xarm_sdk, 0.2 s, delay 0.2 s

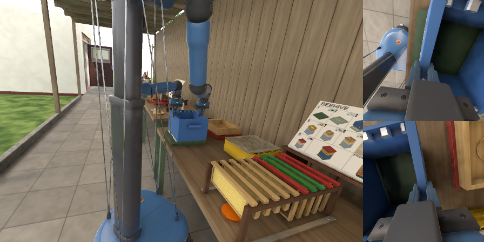R 554 11 895, 12 20 -97, 86 -51 0, 18. L 373 122 892, 0 0 -100, 86 -51 0, 18. Base. Camera -563 -690 1227, 75 59 -29, 64 -76 9
right.set_servo_cartesian([554.0, 11.5, 894.7, 180.0, -13.8, 59.1])
right.set_gripper_position(162)
left.set_servo_cartesian([373.1, 122.1, 892.2, 180.0, -0.1, 59.1])
left.set_gripper_position(162)
base.move(0.0, 0.0, 0.0)

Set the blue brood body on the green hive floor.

right.set_servo_cartesian([553.3, 11.7, 894.4, 180.1, -13.8, 59.2])
right.set_gripper_position(325)
left.set_servo_cartesian([372.3, 122.3, 891.9, 180.0, -0.2, 59.0])
left.set_gripper_position(325)
base.move(-0.1, 0.0, 0.0)
